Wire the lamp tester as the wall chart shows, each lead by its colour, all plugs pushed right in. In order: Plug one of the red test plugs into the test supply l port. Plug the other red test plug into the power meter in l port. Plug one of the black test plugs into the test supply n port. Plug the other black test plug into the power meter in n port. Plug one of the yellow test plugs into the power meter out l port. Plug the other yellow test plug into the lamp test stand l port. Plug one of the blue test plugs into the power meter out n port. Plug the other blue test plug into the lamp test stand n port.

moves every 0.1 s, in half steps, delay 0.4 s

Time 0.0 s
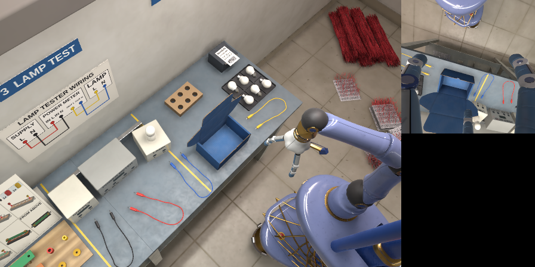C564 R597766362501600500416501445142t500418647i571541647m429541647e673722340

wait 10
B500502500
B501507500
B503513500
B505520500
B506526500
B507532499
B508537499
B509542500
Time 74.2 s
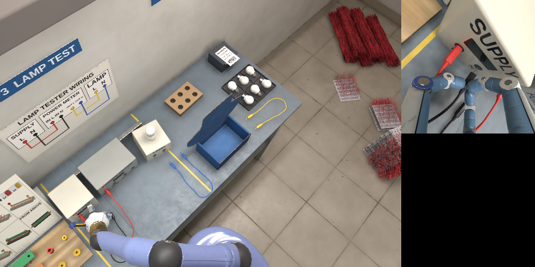C564 R412850323468579552553469579006t500486634i506504629m491509632e491747272

R495500504t500505496i500501500m503495497
hold
hold
Rt500506496i500499500m504494496
Ri499499500m505493496
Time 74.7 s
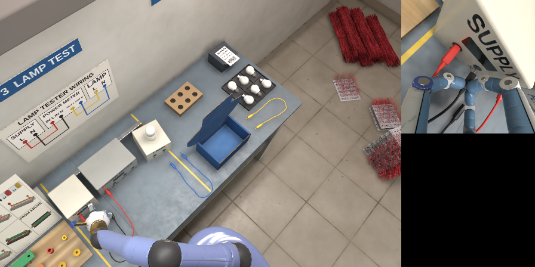C564 R412851325468579552553469579006t500486634i506503629m491509632e490748273

R499498502t500508494i497498498m507492494
R495496504t500512491i492495494m512489489
R492496505t500514490i490494493m514488487
R492496505i493496495m513488487
R494498506t500513490i498499500m511487488
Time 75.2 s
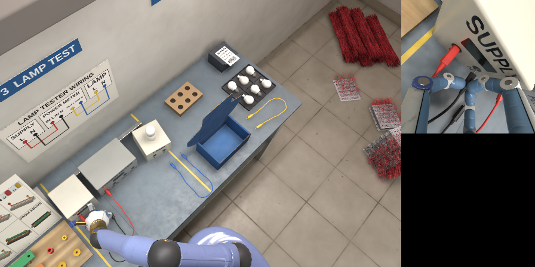C564 R412851325468579552553469579006t500486633i506504629m491509632e490748273

Rt500510491m505487492
Rt500509495i501502506m504491496
Rt500505498i506505509m500494500
Rt500503499i507506510m498495501
R499500502t500504498
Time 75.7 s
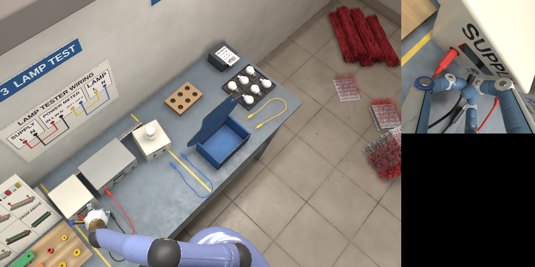C564 R410851326468579552553469579000t500489632i499498621m497508629e490749274

Rt500502498i509506509m497496500
Rt500498498i512508508m495500500
R500500500t500494498i515510508m492502500
Rt500494499i513508506m492501500
Ri512507504m493500501
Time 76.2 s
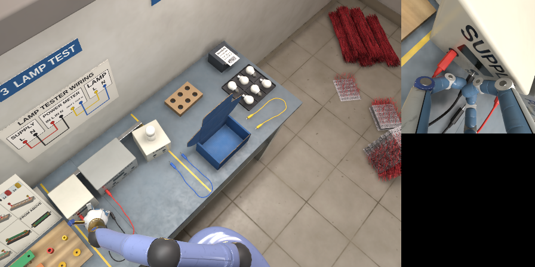C564 R410850326468579552553469579000t500488634i500499624m494509632e490749274

Ri511506503
Ri512506503
R497496505498498499500i512506503
R498496503503494502500t500498500i512506503
R499496502507490507500i513506504
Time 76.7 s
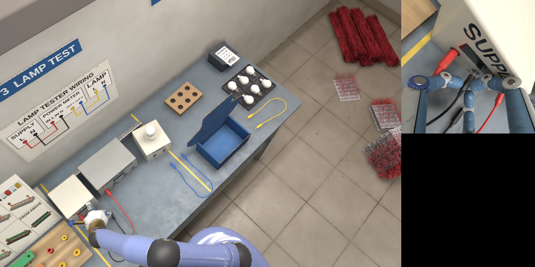C564 R411851325468579553553469579016t500482633i510507631m485509632e490749273

R501500498512484510500i514506504e498512432
R506506494517480514500i514505505
R509508489520478513500
R509504487522478514500t500500501i508502503e493648310
R502492485519480515500i497498500e505642356
